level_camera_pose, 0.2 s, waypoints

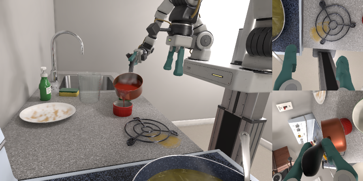R -17 95 880, -46 39 -80, 14 92 37, 16. L 111 60 475, -5 100 1, -15 -2 99, 72. Camera 1221, 2 27 96, 100 -8 0
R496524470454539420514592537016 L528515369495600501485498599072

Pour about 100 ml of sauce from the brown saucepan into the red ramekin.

R496523470454539420514592536000
